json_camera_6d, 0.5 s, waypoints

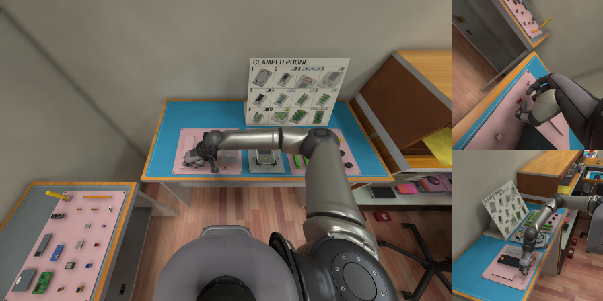R -131 68 640, 0 51 86, -100 0 0, 8, tips 15 25 90, 15 54 92, 5 36 63, -8 34 56. Base. Head 0 59. Camera 603, 0 -51 -86
{"arm": {"position": [-0.131, 0.068, 0.640], "rotation": [-0.005, 0.858, -0.514, -1.000, -0.005, 0.002], "gripper": 0.008, "thumb": [0.015, 0.025, 0.090], "index": [0.015, 0.054, 0.092], "middle": [0.005, 0.036, 0.063], "ring": [-0.008, 0.034, 0.056]}, "base": [0.000, 0.000, 0.000], "head": [0.002, 1.029]}

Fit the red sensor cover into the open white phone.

{"arm": {"position": [-0.131, 0.074, 0.650], "rotation": [-0.005, 0.858, -0.514, -1.000, -0.005, 0.002], "gripper": 0.008, "thumb": [0.014, 0.024, 0.090], "index": [0.015, 0.054, 0.092], "middle": [0.005, 0.036, 0.063], "ring": [-0.008, 0.034, 0.056]}, "base": [0.000, 0.000, 0.000], "head": [0.001, 1.029]}
